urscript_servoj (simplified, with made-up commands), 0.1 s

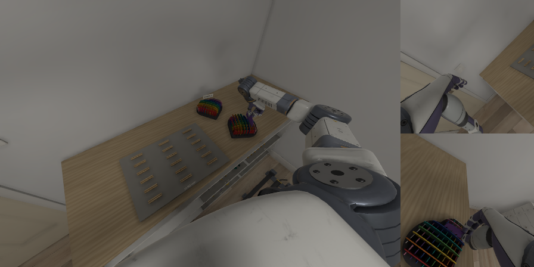R joints 51 62 -55 76 44 -99 115, 519 -574 142, 3 8 -100, -28 -96 -9, 0, tips 16 41 124, 21 53 122, 4 52 124, -10 41 67, -21 38 63. L joints -51 79 97 111 93 -99 10, 357 513 489, 0 0 -100, -100 0 0, 96, tips 15 12 123, 21 -106 124, 4 -106 125, -13 -107 122, -28 -104 102. Torso joints 831. Base. Head -26 50. Camera 118 -34 688, 57 -28 -77, -44 -90 0
right: servoj([0.8831, 1.0833, -0.9617, 1.3269, 0.7754, -1.7196, 2.0004])
right: rq_move(255)
right: set_thumb([0.016, 0.041, 0.124])
right: set_index([0.021, 0.053, 0.122])
right: set_middle([0.004, 0.052, 0.124])
right: set_ring([-0.010, 0.041, 0.067])
right: set_little([-0.021, 0.038, 0.063])
left: servoj([-0.8865, 1.3751, 1.6983, 1.9344, 1.6240, -1.7273, 0.1718])
left: rq_move(0)
left: set_thumb([0.015, 0.012, 0.123])
left: set_index([0.021, -0.106, 0.124])
left: set_middle([0.004, -0.106, 0.125])
left: set_ring([-0.013, -0.107, 0.122])
left: set_little([-0.028, -0.104, 0.102])
set_torso([0.831])
set_base([0.000, 0.000, 0.0000])
set_head([-0.4604, 0.8788])

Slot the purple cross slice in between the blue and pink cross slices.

right: servoj([0.8700, 1.0667, -0.9509, 1.2376, 0.7736, -1.7009, 2.0249])
right: set_thumb([0.016, 0.052, 0.120])
right: set_index([0.021, 0.046, 0.119])
right: set_middle([0.005, 0.046, 0.121])
right: set_ring([-0.011, 0.040, 0.067])
left: servoj([-0.8866, 1.3744, 1.6984, 1.9336, 1.6238, -1.7276, 0.1702])
set_base([0.000, 0.000, -0.0002])
set_head([-0.4594, 0.8788])
